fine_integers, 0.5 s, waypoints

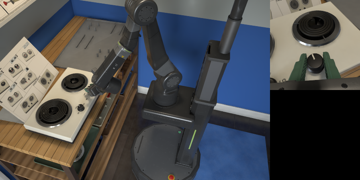R 476 138 128, 74 -28 -61, -35 -94 0, 30. Base. Camera 3 861 1016, 19 -65 -74, -96 -28 0
47623,13827,12770,26334,-4794,13049,3041,0,0,0

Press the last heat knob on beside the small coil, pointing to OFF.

48265,15058,10909,26367,-4789,13071,47,6,0,0
